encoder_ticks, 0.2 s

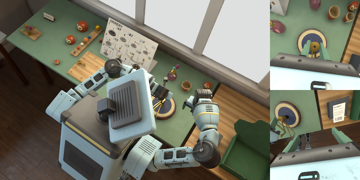R joints -2 133 31 106 127 -79 33, 448 -339 301, -1 0 -100, 0 -100 0, 110. L joints 123 -9 -97 79 -106 85 96, 514 -123 182, 45 4 -89, 10 -99 0, 31. Torso joints 435. Base. Camera -224 -368 1635, 40 25 -88, 57 -82 2
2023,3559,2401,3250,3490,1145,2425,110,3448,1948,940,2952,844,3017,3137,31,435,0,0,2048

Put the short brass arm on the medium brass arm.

2022,3559,2401,3250,3490,1145,2424,110,3440,1945,933,2950,837,3010,3140,1,435,0,0,2048
